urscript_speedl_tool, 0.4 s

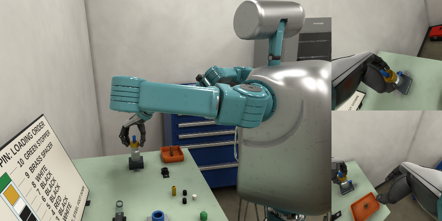R 47 299 1054, -43 84 -34, -63 0 78, 32, tips 15 14 125, 15 79 126, 6 43 74. L -144 389 923, 1 100 0, 94 -1 -34, 44, tips 16 -17 124, 21 -76 125, 4 -76 125. Base. Camera 493, -1 27 96, 100 4 0

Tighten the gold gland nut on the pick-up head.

speedl(in_tool([0.000, 0.000, 0.000, 0.00, 0.00, 0.00]), a=5) # right
rq_move(170) # right
set_thumb([0.000, 0.000, 0.000]) # right
set_index([0.000, 0.000, 0.000]) # right
set_middle([0.000, 0.000, 0.000]) # right
speedl(in_tool([-0.001, 0.000, -0.002, 0.02, 0.01, -2.03]), a=5) # left
rq_move(138) # left
set_thumb([0.000, 0.000, 0.000]) # left
set_index([0.000, 0.000, 0.000]) # left
set_middle([0.000, 0.000, 0.000]) # left
set_base([0.000, 0.000, 0.000])
